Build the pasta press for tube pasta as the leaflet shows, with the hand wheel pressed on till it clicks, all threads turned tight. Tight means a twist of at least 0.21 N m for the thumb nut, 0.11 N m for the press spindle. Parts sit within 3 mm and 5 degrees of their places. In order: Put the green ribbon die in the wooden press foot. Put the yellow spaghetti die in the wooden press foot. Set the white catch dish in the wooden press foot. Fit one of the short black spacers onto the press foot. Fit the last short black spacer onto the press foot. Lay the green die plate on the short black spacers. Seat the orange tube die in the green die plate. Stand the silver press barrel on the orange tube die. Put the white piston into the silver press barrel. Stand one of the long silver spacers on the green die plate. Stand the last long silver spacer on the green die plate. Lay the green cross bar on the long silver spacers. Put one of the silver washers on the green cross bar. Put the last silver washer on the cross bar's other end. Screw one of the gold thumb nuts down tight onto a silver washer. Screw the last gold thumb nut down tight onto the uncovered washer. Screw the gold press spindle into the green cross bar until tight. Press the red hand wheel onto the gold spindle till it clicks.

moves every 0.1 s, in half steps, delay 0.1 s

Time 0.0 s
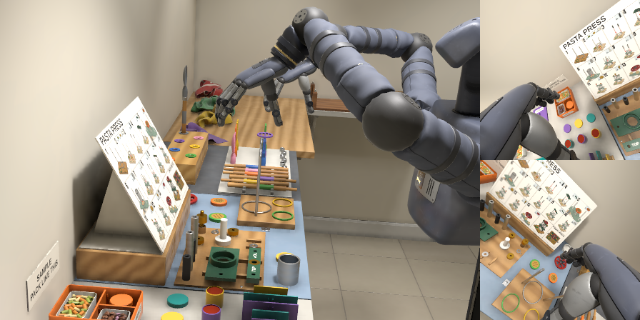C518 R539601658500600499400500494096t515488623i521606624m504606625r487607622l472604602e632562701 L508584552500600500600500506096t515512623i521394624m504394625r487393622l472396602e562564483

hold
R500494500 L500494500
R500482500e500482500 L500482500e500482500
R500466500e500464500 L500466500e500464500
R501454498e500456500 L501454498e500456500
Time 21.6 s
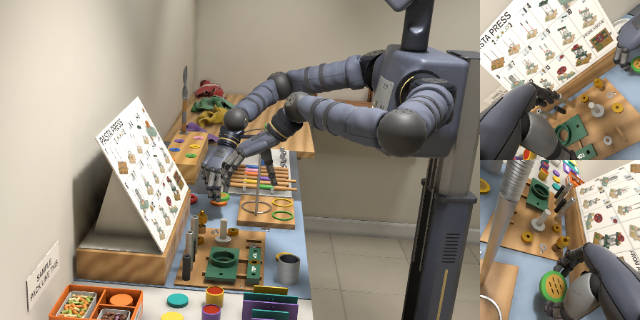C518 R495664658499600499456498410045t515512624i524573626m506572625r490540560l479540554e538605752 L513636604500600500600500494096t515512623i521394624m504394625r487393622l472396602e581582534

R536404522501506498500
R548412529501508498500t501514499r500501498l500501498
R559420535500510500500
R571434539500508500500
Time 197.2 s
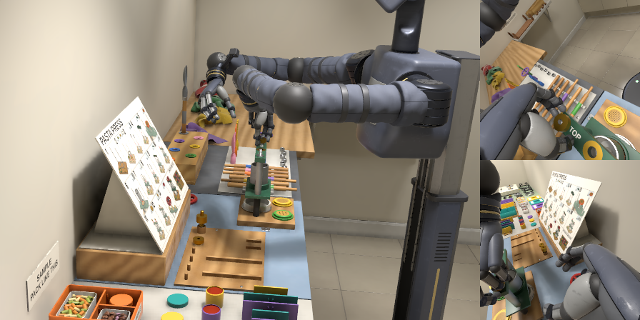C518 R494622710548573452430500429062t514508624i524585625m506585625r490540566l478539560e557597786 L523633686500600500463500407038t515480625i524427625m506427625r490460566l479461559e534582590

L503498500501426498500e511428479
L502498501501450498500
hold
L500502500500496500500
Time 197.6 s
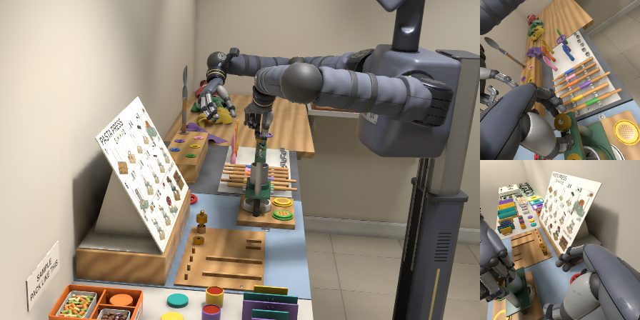C518 R494622710548573452430500429062t514508624i524585625m506585625r490540566l478539560e557597786 L523632686500600501511501401038t515480625i524427625m506427625r490460566l479461559e536569584

hold
hold
Lt500498500i500501500m500501500
Lt500494500i500504500m500505500
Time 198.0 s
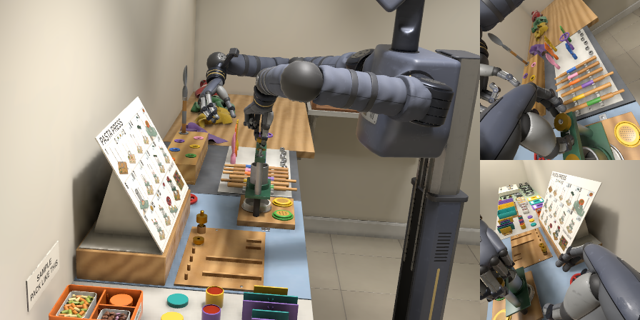C518 R493622710548573452430500429062t514508624i524585625m506585625r490540566l478539560e557597786 L523633686500600501516501401038t515480625i524427625m506427625r490460566l479461559e537569584

Li500504500
Lt499495500i500504500m500505500
Lt499495500i500504500m500505500
Lt500495500i500504500m501500500
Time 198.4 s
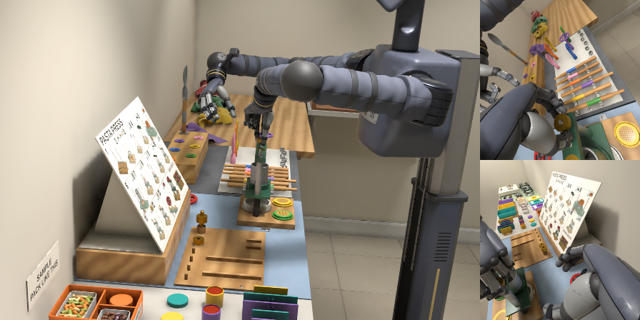C518 R494622710548573452430500429062t514508624i524585625m506585625r490540566l478539560e557597786 L523633686500600501516501401028t515474625i524431625m506432625r490460566l479461559e537569584

Lt500498500i500505500
Lt501491497i499504499m500505498r500500499
Lt502479493i498509497m499512496r500500497l500500498
Lt503476491i498511496m499514495
Lr500500497l501500497
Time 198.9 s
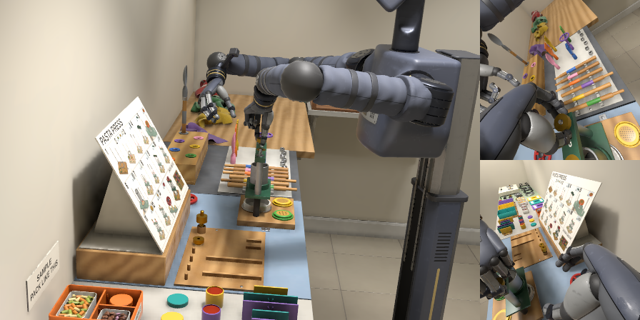C518 R494622710548573452430500429062t514508624i524585625m506585625r490540566l478539560e557597786 L523633686500600501516501401023t515470624i524433625m506433625r490460565l479461559e537569584

L500498500500514500500t502477492i498512497r500500497
L499498502498532499500r500500497l501499498
L499498502498546499500r500500497l500500498
L500498500500554500500t501474490i499513496m500513495r500500497l500500498
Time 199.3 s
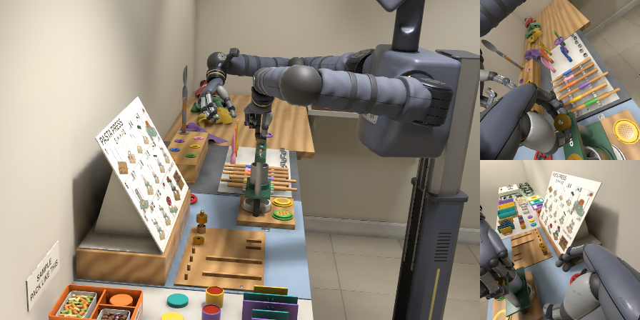C518 R494622710548573452430500429062t514508624i524585625m506585625r490540566l478539560e557597786 L523633686500600500504500400022t517470624i523434625m505434625r490460561l479460555e536572585

L500498500500554500500t499470488i499515495m500514495l500500498
L503498500500550500500t498467486i498517494m500515494r500499498l500499498
L503498500500534500500l500499498e495512519
Lr500499498
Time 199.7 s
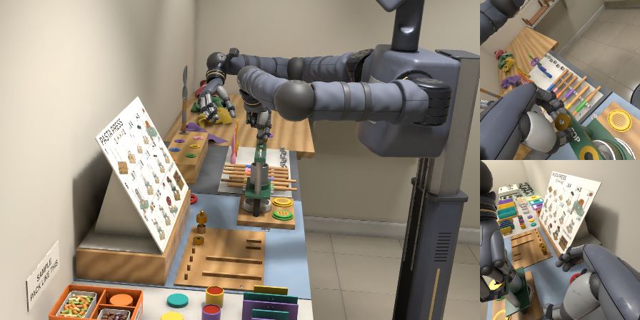C518 R493622710548573452430500429062t514508624i524585625m506585625r490540566l478539560e557597786 L522633686501600500466500406021t519470624i524433625m505436625r490460558l479460553e534582589

L503498500499504502500t496467485i498517494r499499499l500499499
hold
hold
L503498500500510500500t495467485r500498499
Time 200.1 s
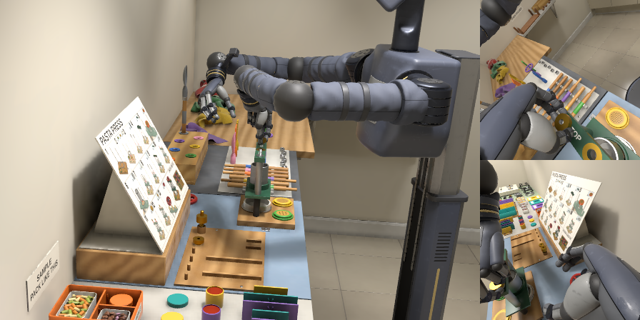C518 R493622710548573452430500429062t514508624i524585625m506585625r490540566l478539560e557597786 L522633686500600500460500408020t519470624i523433625m505436625r490459557l478458551e534582591

L503498500500520500500
L503498500500526500500t494468485
L503498500500528500500
L503498500500522500500
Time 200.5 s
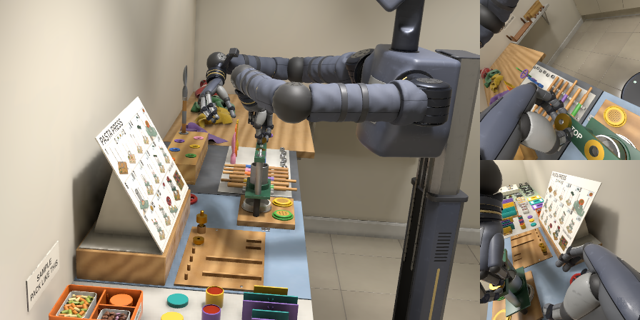C518 R493622710548573452430500429062t514508624i524585625m506585625r490540566l478539560e557597786 L522633686500600500450500414021t519470624i523433625m505436625r490457556l478458551e534583593

Lt494468485
hold
Lt493468485
hold
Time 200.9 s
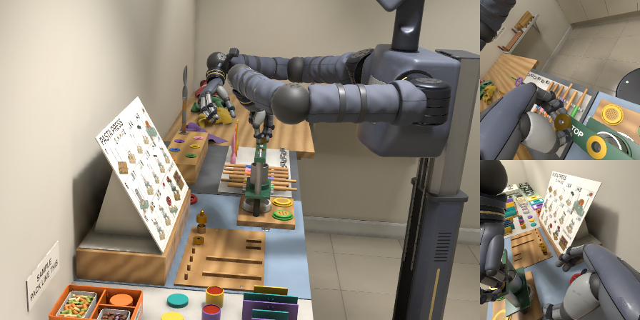C518 R493622710548573452430500429062t514508624i524585625m506585625r490540566l478539560e557597786 L522633686501600500442500418021t518470624i523433625m504436625r490457556l478458551e533584595

L503498500500510500500
L501498498500522500500t492467485i499517494
L501498498500528500500
L503498500499528502500
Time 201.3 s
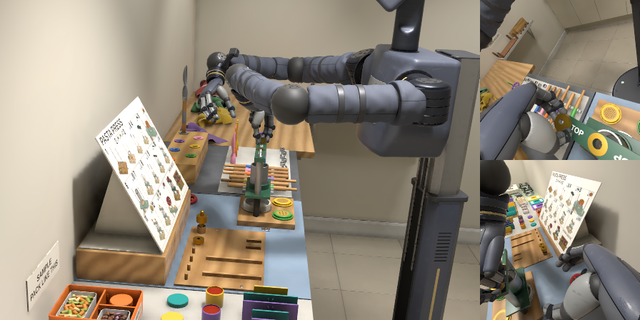C518 R493622710548573452430500429062t514508624i524585625m506585625r490540566l478539560e557597786 L522633686501600500435501424021t518470624i524434625m504436625r490457556l478458551e533585597

L503498500500520500500t491468485
L499498502500510500500i497513496m501516493
Le500490507
Re500500500
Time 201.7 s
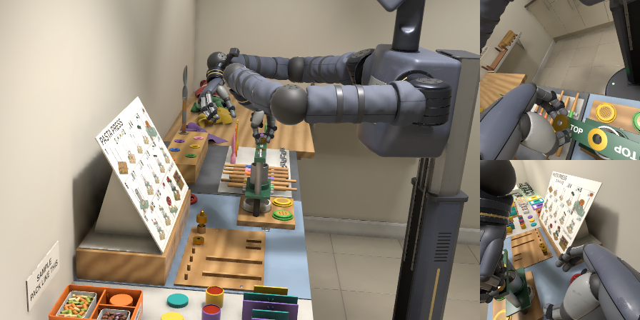C518 R494622710548573452430500429062t514508624i524585625m506585625r490540566l478539560e557597786 L523633686501600500426500432020t517470624i524436624m504434625r490457556l478458551e533586601

hold
hold
Lt496472489i499512496
L498496503t495487496i499505499m501507498
